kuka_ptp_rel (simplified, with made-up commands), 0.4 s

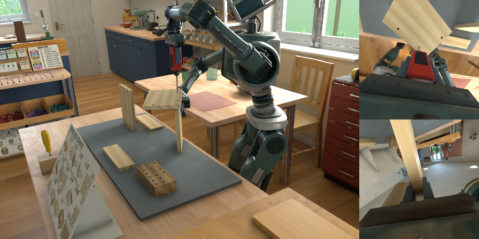R joints 55 45 -93 105 5 28 50, 376 25 190, 3 100 -2, -100 3 1, 18. L joints 134 16 -105 95 -48 86 99, 378 14 431, 1 0 -100, 45 -89 0, 42. Torso joints 441. Base. Camera 333 1534 737, 3 -93 -37, -100 -1 -5

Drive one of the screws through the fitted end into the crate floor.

R: GRIP(0.0)
L: PTP_REL {A1 -0.07, A2 0.01, A3 -0.06, A4 0.02, A5 -0.08, A6 -0.06, A7 -0.03}
L: GRIP(31.9)
